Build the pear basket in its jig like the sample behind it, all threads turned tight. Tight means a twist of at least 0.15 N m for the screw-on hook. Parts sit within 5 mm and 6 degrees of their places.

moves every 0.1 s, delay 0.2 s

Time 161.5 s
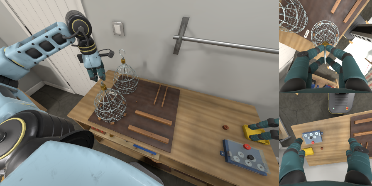C550 R600577270500600500413500549112t519434631i519566631m481566631r481434631e621541198 L451582343500600500518500402002t519508631i519489632m481491631r481509631e392549300 E530550

Lm500494500r500505500
Li500498500m500497500
hold
L499498499i500501500m500501500
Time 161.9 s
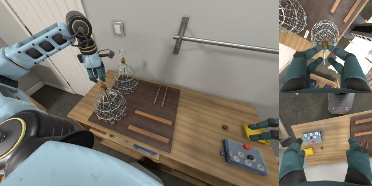C550 R600577270500600500413500549112t519434631i519566631m481566631r481434631e621541198 L451582343500600500518500402014t519515631i519484631m481484631r481515631e392549300 E530550

L499496499
L499490499
L500485499500496500500
L500482499500478500500
L500482499500457500500
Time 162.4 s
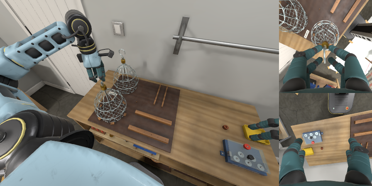C550 R600577270500600500413500549112t519434631i519566631m481566631r481434631e621541198 L451579343500600500519500402014t519515631i519485631m481485631r481515631e392549300 E530550

L500486499500441500500
L500490499500435500500
L500495499500433500500
L500497499500433500500
